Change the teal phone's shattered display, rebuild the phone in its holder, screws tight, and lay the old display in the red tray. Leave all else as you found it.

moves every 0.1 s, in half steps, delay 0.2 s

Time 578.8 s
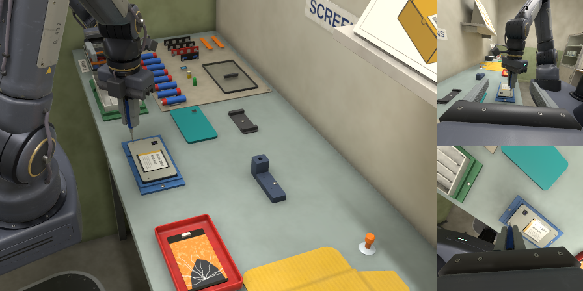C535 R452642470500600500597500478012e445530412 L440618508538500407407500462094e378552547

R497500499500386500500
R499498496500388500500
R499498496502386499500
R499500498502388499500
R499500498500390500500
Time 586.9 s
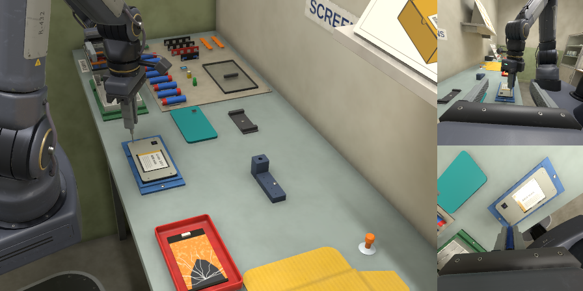C535 R452643470500600500459500409012e433528418 L440618508538500407407500462094e378552548

R497502497500616500500
R499502498500606500500
R499502498500568500500
R499502498500528500500
hold
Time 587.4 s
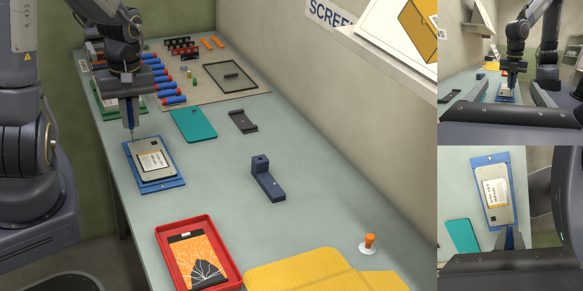C535 R452643470500600500403500477012e425527422 L440618508538500407407500462094e378552548

hold
R499498498
R499496498500494500500
R499496498500458500500
R499496498500418500500
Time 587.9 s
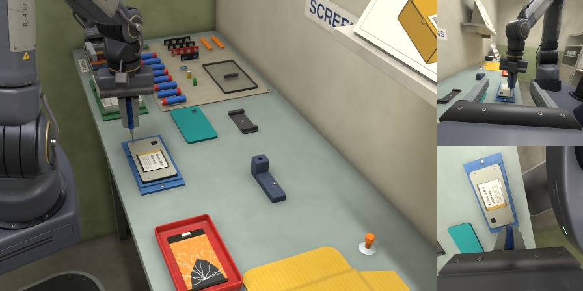C535 R451643470500600500403500478012e425527422 L440618508538500407407500462094e378552548

R499498498500402500500
R501498497502398499500
R499498498502396499500
R499498498500398500500
R499500498500396500500
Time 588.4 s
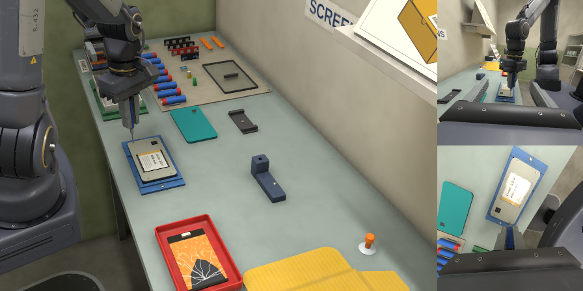C535 R452642470500600501456501410012e433527418 L440618508538500407407500462094e378552548

R500500500500398500500
R499498498500398500500
R497498499500396500500
R497500499500398500500
R499500498500400500500
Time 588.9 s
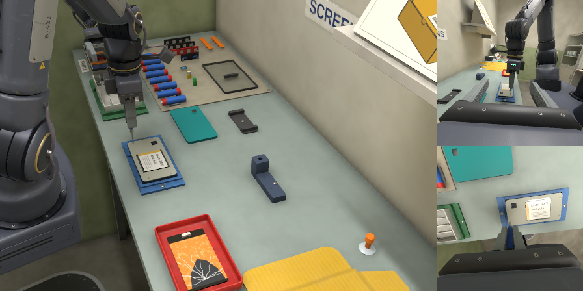C535 R452642470500600500551500414012e440529415 L440618508538500407407500462094e378552548

R499498498500396500500
R497498499500398500500
R497500499500398500500
R499500498500404500500
R499502498502440499500
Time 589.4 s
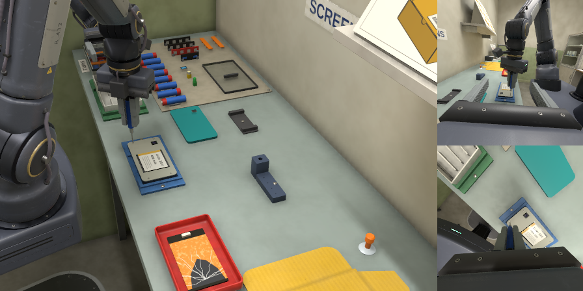C535 R451642470500600500600500493012e445530413 L440618508538500407407500462094e378552548

R499506498502488499500
R499506498500544500500
R499504498500592500500e477494517
R499504498500614500500
R499506498500616500500
